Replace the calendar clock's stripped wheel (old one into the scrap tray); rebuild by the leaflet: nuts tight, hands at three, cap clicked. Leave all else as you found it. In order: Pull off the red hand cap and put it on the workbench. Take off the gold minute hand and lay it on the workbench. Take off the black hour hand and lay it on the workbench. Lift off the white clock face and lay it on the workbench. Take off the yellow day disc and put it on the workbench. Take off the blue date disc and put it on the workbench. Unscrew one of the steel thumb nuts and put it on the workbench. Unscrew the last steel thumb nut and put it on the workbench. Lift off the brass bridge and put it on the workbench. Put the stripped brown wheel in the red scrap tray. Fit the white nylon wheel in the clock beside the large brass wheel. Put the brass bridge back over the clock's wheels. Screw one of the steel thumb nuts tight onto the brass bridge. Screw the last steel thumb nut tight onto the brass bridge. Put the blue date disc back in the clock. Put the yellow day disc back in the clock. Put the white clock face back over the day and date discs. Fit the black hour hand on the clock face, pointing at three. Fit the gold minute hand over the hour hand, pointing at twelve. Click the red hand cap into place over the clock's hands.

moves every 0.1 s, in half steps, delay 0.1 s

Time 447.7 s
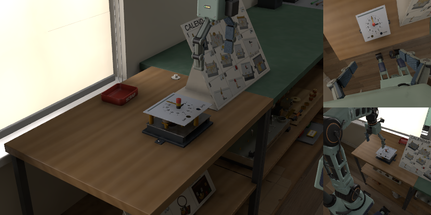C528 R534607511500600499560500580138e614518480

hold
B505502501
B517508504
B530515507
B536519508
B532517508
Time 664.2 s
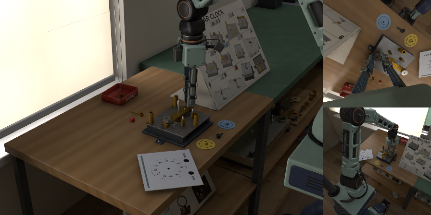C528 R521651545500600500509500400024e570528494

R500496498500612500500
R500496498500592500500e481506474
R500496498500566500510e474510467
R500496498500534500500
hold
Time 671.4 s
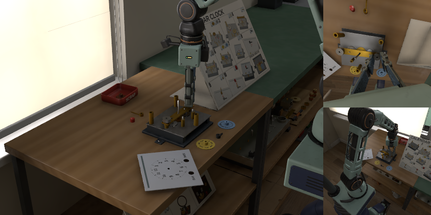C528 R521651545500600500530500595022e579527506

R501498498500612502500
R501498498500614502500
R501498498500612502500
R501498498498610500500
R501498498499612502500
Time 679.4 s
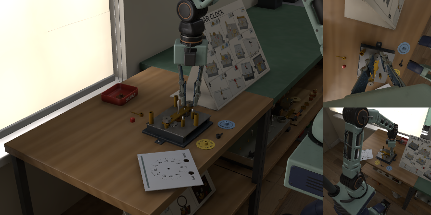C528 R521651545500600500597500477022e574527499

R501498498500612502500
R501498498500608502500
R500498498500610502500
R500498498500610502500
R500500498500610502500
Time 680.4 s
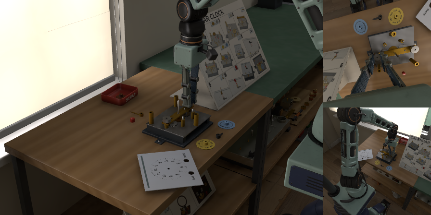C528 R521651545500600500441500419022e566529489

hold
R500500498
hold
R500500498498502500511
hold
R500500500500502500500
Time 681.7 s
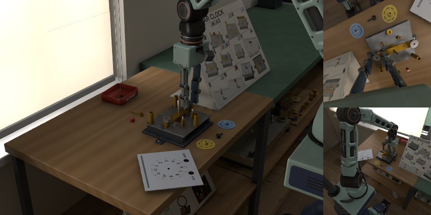C528 R521651545500600500433500426034e565529488

R514474497
R525480494500494500500
R525490494500464500500
R519496495500432500500
R516498496500412498500
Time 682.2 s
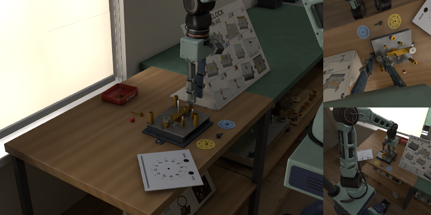C528 R526646544500600500447500415028e571526487

R519498495500402498500
R521498495500400500500
R523498494500400500500
R525500492500400500500
R527500492500398498500
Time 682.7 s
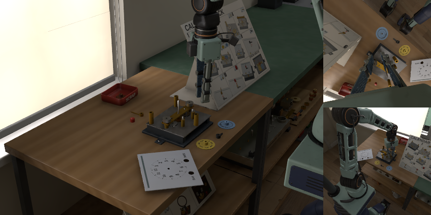C528 R531646542500600500537500407028e579523490

R527500494500400498500
R529500493500400500500
R529502493500398500500
R527504492500400498500
R523506493500398498500
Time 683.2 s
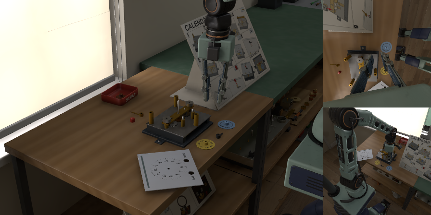C528 R539646540500600500597500477028e587521490

R523506494500400500500
R521508495500400500500
R519510495500402498500
R518512496500414498500
R518516496500432500500
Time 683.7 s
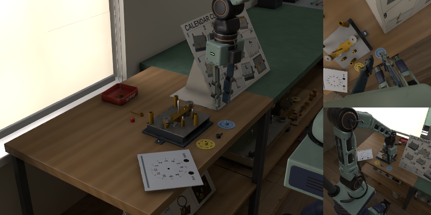C528 R545648538500600500576500565028e591520491

R521532495500462500500
R521548493500488500500
R513546495
R506532499
R502516500
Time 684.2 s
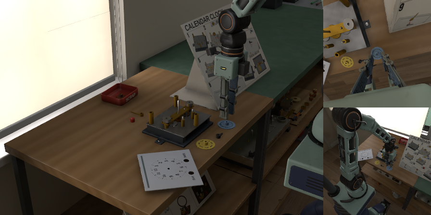C528 R550658537500600500558500581028e589521494

hold
hold
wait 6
R500508502
R500520502500500498500
R500526500
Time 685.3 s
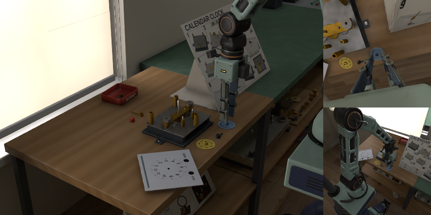C528 R550660537500600500559500581028e587522495

R498522500500500500472
R500512500
R500504500
hold
hold
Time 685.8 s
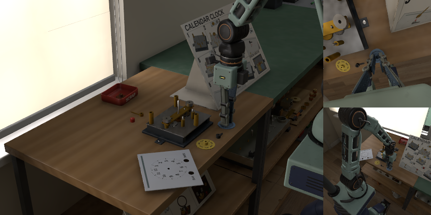C528 R550664537501600499559500581014e584523498

hold
hold
hold
R500490500
R500476500
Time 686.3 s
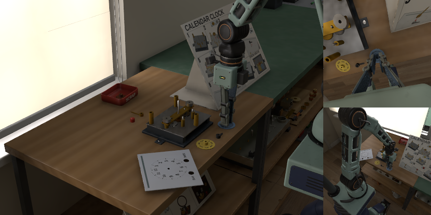C528 R550664537500600499559500581013e584523498

R498448499
R491422498
R468416495
R440428492
R410458486
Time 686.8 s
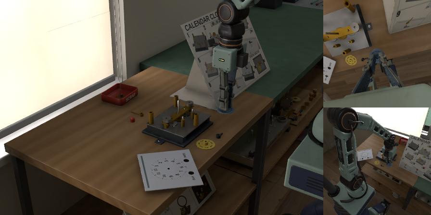C528 R546649537500600500559500581013e592520490

R395486482500498500500
R410508484
R440516490500500502500
R468516495
R489514498
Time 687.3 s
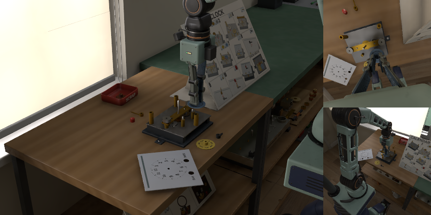C528 R524645533501600500558499581013e582523492

hold
hold
hold
R500508500
R500518500
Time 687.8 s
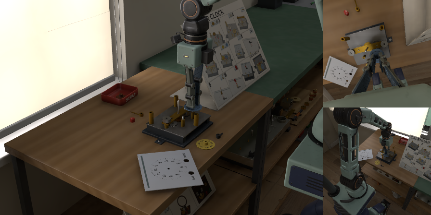C528 R523646533500600500558500581013e581523493

R500522500
R502518500
R500512500
hold
hold
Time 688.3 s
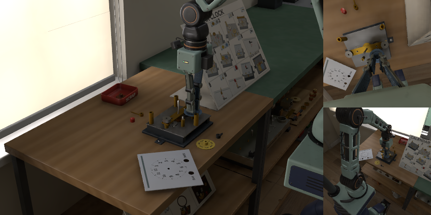C528 R523651533500600500558500581013e579524494

R500502500500500500515
hold
hold
hold
hold
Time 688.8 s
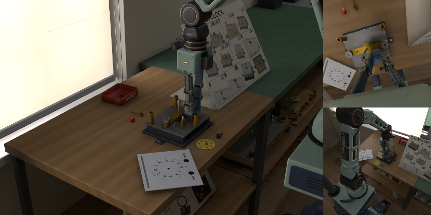C528 R523651533500600500558500581028e579524494

hold
R500488500
R500474498
R504466489
R508468473
R519480448
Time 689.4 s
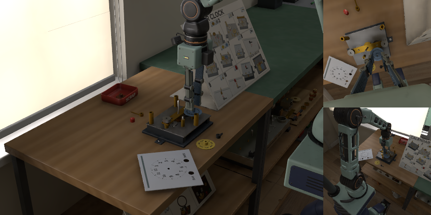C528 R523646532500600500558500581028e582523492

R526492426
R526500418
R525504422
R520520444
R511538467
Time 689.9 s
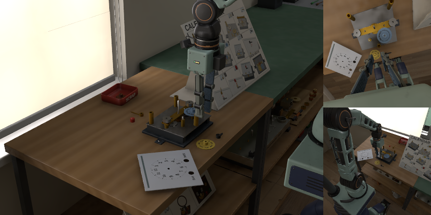C528 R530644513500600501558499581028e592519484

R503554487
R501560496
R500550500
R500534500
R498516500
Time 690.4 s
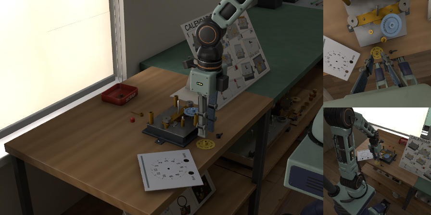C528 R531657509501600500558499581028e585521486

hold
hold
hold
hold
R500510500
R502520500
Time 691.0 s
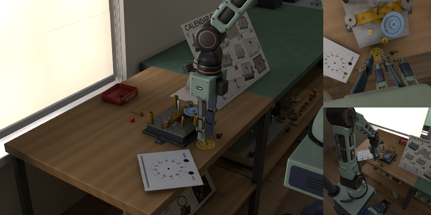C528 R531659509500600500558500581028e583522487

R502526500
R500524500500500500472
R500514500
hold
hold
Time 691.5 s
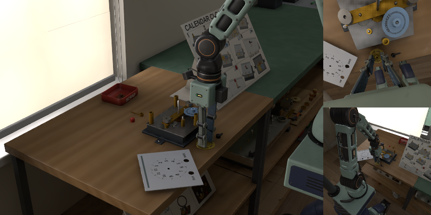C528 R531665509501600500558500581020e579523489

hold
hold
hold
hold
R500490500
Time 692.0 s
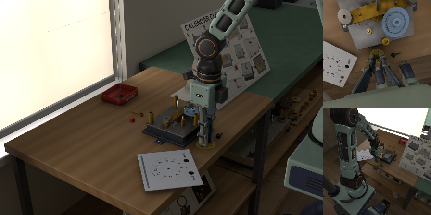C528 R531664509500600500558500581013e579523489

R500476500
R499452502
R497430505
R485418514
R469424524
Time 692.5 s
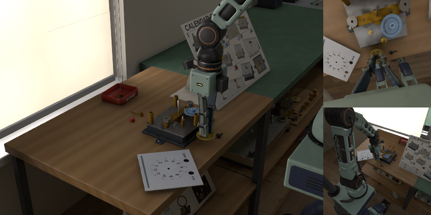C528 R531654510500600500558500581013e587520486

R448452539
R436482550500500500500
R443506546
R460516532
R479516515
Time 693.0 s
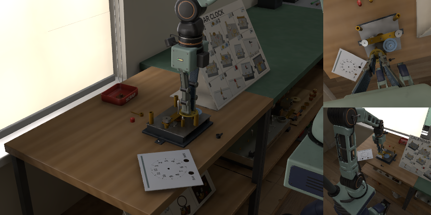C528 R518644520501600499558500581013e582522489

R493512506
R500506500
hold
hold
hold
R500510500
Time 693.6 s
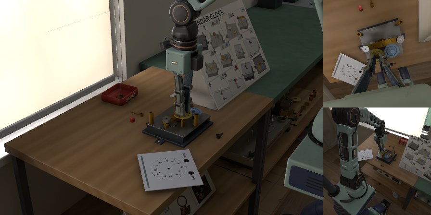C528 R515647522500600500558500581013e579524490

R500518500
R500520500
R500518500
R500512500
hold
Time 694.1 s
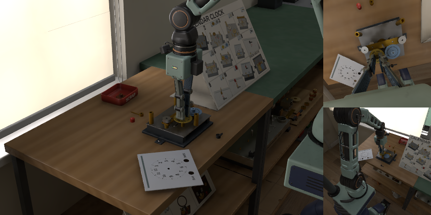C528 R515651522500600500558500581013e576525491

hold
R500502500500500500515
hold
R500500500
hold
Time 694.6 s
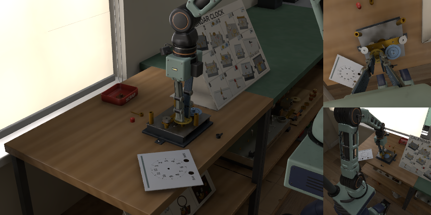C528 R515651522500600500558500581023e576525491

hold
hold
R500488500
R500472500500500500495
R501450496500500500496
R504436489
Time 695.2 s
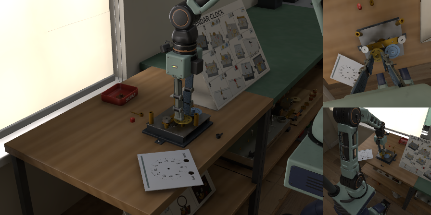C528 R515648522500600500558500581027e578524491

R506444480504498499500
R506464472510494500500
R508480463524486498500
R511484452541476499500
R514486431553470498500
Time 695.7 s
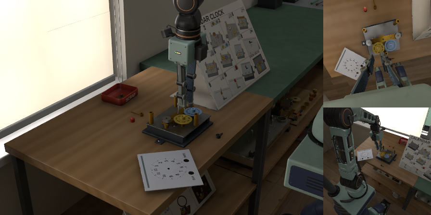C528 R517636516500600509554492584024e588520484

R518490411559466498500
R518496401564464499500
R519500399566464499500
R517508399566464499500
R517518397564462499500e400538415
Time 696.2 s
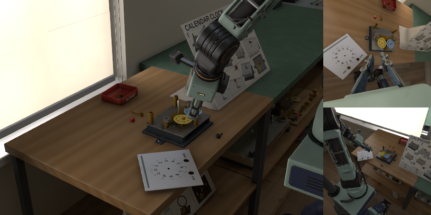C528 R522634492489579560526444579024e591519472

R518530395564462499500e385564381
R519540397564464499500e385594353
R519548397564466499500
R520550401562466500500
R517544416553470500500
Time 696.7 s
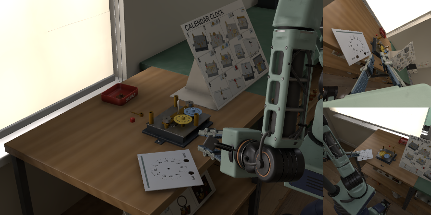C528 R527642464462531587504407535024e563540438

R515536435543476498500e507606391
R510526456529484499500e523570423
R506514474516490500500e524540453
R502506489
hold
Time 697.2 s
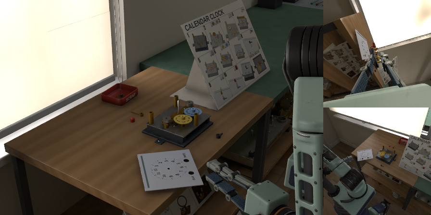C528 R531650448444500583501400500024e563565411

R500500500500500498500
hold
R500502500500500500500
hold
R500500500
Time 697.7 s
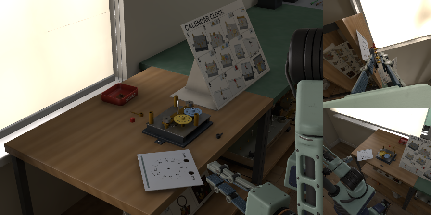C528 R531651447444500583500400500024e564565411

hold
hold
R500510502e506506492
R499522502e512516483
R497536503e512530474
R495550503e502542475
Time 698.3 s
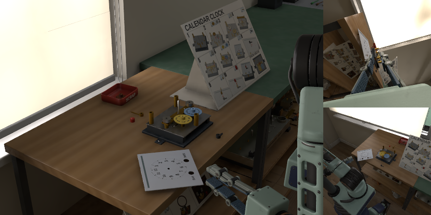C528 R531654447444500583500400500024e565567409

R495558505
R493556512
R487542522
R478526530
R476512537
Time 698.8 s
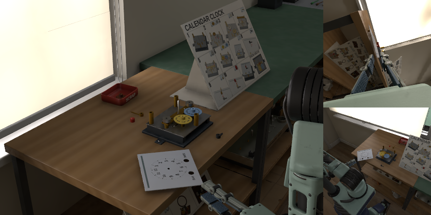C528 R528667451444499583501400500024e563580404

R478504536
R480500529
R483500525500500498476
R491500513
hold
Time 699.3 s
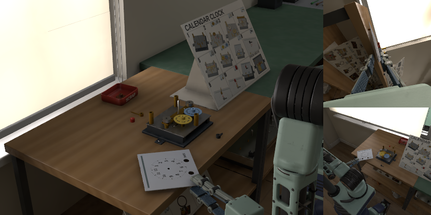C528 R523668460444500583500400500024e559580407

hold
hold
hold
hold
hold
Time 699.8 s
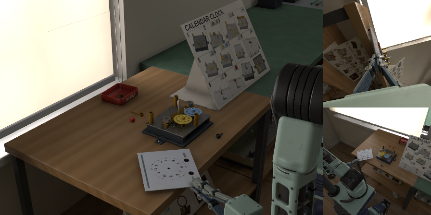C528 R522668459444500583500400500002e559580407

hold
hold
hold
hold
R500490500
R500476500
